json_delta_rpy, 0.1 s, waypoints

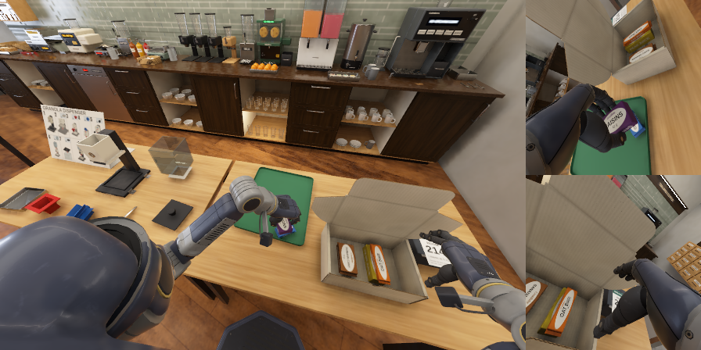R 426 -299 203, 34 3 -94, 94 8 34, 96, tips 15 -12 123, 21 106 124, 4 106 125, -13 107 122, -28 104 102. L 411 85 150, 14 9 -99, -57 82 0, 41, tips 15 -17 124, 21 -73 125, 4 -73 125, -12 -73 122, -28 -69 109. Base. Camera 107 31 679, 65 27 -71, 39 -92 0

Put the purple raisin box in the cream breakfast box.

{"right": {"position": {"x": 0.1, "y": 0.3, "z": 0.0}}, "left": {"position": {"x": -8.3, "y": -42.2, "z": 2.5}, "rotation": {"roll": 0.0, "pitch": 0.1, "yaw": -5.0}, "grip": 0.27, "thumb": {"thumb_x": 0.0, "thumb_y": -19.8, "thumb_z": -4.0}, "index": {"index_x": -0.4, "index_y": 10.0, "index_z": -2.0}, "middle": {"middle_x": 0.2, "middle_y": 5.9, "middle_z": -1.6}, "ring": {"ring_x": -0.7, "ring_y": 2.5, "ring_z": -0.9}, "little": {"little_x": 0.1, "little_y": -0.4, "little_z": 0.0}}, "base": {"forward": 0.1, "left": 0.3, "turn_left": 0.0}}
